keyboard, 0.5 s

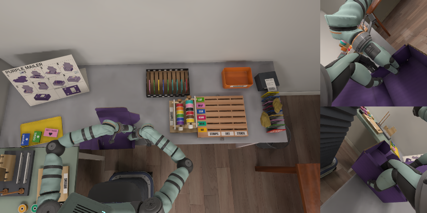R -182 1379 169, -3 100 -1, -99 -3 -11, 3, tips 13 33 102, 14 48 103, 4 48 103. L -205 1313 212, -6 100 5, -99 -6 -15, 26, tips 13 -20 104, 17 -59 106, 3 -58 105. Base. Camera 2206, -1 96 27, 100 1 0

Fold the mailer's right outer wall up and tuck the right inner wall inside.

R> x3 L> a1 f15 k1
